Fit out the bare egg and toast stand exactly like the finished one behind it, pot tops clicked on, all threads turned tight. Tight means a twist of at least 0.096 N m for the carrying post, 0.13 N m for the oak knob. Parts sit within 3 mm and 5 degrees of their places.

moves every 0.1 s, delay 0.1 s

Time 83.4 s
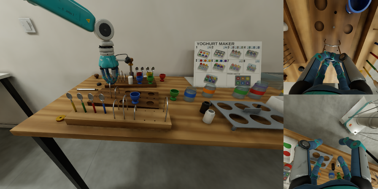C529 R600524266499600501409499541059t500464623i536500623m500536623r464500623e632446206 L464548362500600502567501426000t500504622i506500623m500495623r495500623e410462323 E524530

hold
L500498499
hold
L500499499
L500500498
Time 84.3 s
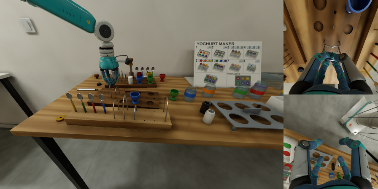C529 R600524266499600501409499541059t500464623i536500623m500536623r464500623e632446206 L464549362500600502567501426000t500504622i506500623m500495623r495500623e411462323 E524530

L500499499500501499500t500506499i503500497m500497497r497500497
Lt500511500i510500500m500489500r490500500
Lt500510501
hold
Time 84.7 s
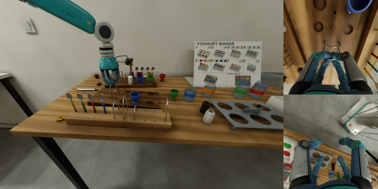C529 R600524266499600501409499541059t500464623i536500623m500536623r464500623e632446206 L464550362501600502566501425004t500509622i509500621m500492622r491500622e410462323 E524530

hold
hold
hold
hold
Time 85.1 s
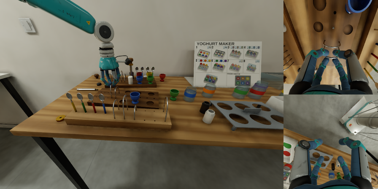C529 R600524266499600501409499541059t500464623i536500623m500536623r464500623e632446206 L464550362501600502566501425018t500516623i515500623m500485623r485500623e410462323 E524530

L500492499e502493500
L500486499t500503500i503500500m500497500r497500500e500491499
L502481498e499489498
L505479494e498491498
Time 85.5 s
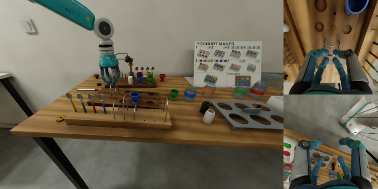C529 R600524266499600501409499541059t500464623i536500623m500536623r464500623e632446206 L464546362501600502566501425020t500517623i516500623m500483623r483500623e410460323 E524530

L516479487e505490500
L527482479
L536485472
L540486469500500501500
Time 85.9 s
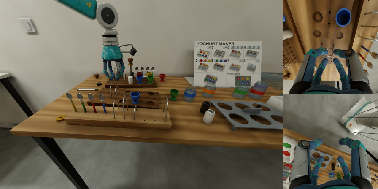C529 R600524266499600501409499541059t500464623i536500623m500536623r464500623e632446206 L473538355501600502566501425024t500519623i518500623m500481623r482500623e412456323 E524530

L541488468
L541490468
L542490468500501500500e531492502
L542491468e535492501
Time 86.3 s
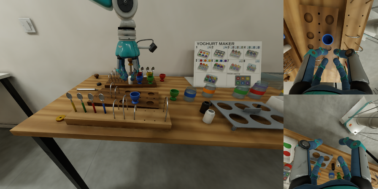C529 R600524266499600501409499541059t500464623i536500623m500536623r464500623e632446206 L491534341500600501566501425024t500519623i518500623m500481623r482500623e423453324 E524530

L542492467
L542493468
L541495468
L539498470
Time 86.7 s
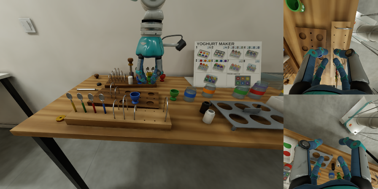C529 R600524266499600501409499541059t500464623i536500623m500536623r464500623e632446206 L509531327500600501566501425024t500519623i518500623m500481623r482500623e439451324 E524530

L531504476499501500500
L522509482
L511512491
L503511497
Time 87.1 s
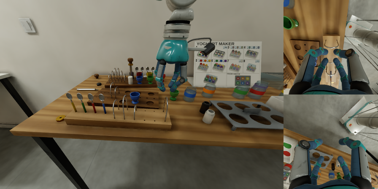C529 R600524266499600501409499541059t500464623i536500623m500536623r464500623e632446206 L521534317500600500565500424024t500519623i518500623m500481623r482500623e453453322 E524530

L500506499
hold
hold
L499499500
hold
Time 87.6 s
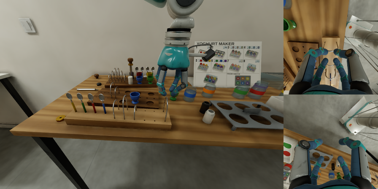C529 R600524266499600501409499541059t500464623i536500623m500536623r464500623e632446206 L521537317500600500565500424024t500519623i518500623m500481623r482500623e454455322 E524530

hold
hold
L500502499
L501507499e505502499
L500513499
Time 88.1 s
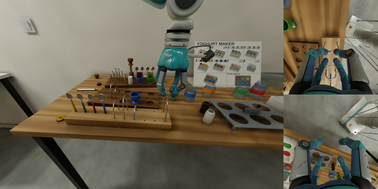C529 R600524266499600501409499541059t500464623i536500623m500536623r464500623e632446206 L521538317500600500565500424024t500519623i518500623m500481623r482500623e454455323 E524530

L500516499
L500515499
L500510499
L499504500
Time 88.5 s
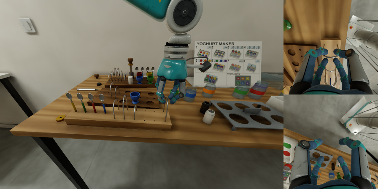C529 R600524266499600501409499541059t500464623i536500623m500536623r464500623e632446206 L522544317500600500565500424024t500519623i518500623m500481623r482500623e456458322 E524530

hold
hold
L500499499t500496500i496500500m500504500r504500500
Lt500495500m500505500r505500500
Lt500495500i496500500m500505500r505500500
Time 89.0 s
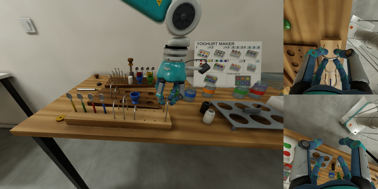C529 R600524266499600501409499541059t500464623i536500623m500536623r464500623e632446206 L522545317500600500565500424023t500518623i518500623m500482623r482500623e456459323 E524530

Lt500495500i495500500m500505500r506500500
Lt500495500i495500500m500505500r506500500
Lt500495500i495500500m500505500r506500500
Lt500495500i495500500m500506500r506500500
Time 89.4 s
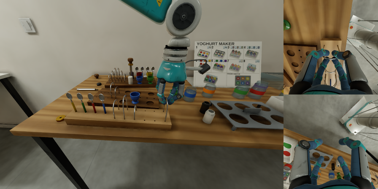C529 R600524266499600501409499541059t500464623i536500623m500536623r464500623e632446206 L522545317500600500565500424011t500512623i513500623m500488623r488500624e457459323 E524530

Lt500495500i495500500m500506500r506500500
Lt500495500i495500500m500506500r506500500
Lt500495500i494500500m500506499r505500499
Lt500496498i495500498m500506497r507500497
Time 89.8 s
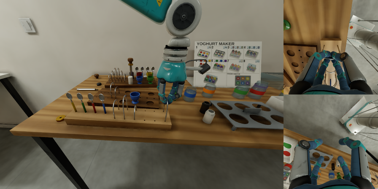C529 R600524266499600501409499541059t500464623i536500623m500536623r464500623e632446206 L522545317500600500565500424002t500508624i509500624m500492625r492500625e457459323 E524530

Lt500493496i491500495m500510495r511500494
Li492500496r510500495
Lt500489494i486500492m500515492r516500491
Lt500481488i474500482m500527481r528500480
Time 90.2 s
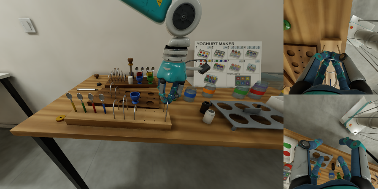C529 R600524266499600501409499541059t500464623i536500623m500536623r464500623e632446206 L522545317500600500565500424000t500506624i507500624m500493625r493500625e457459323 E524530

L500498499t500473480i464500468m500537467r541500468
L500494499t500474480r540500468
L500489499t500478483i469500473m500533472r536500473
L499483499t500478483i468500473r537500470
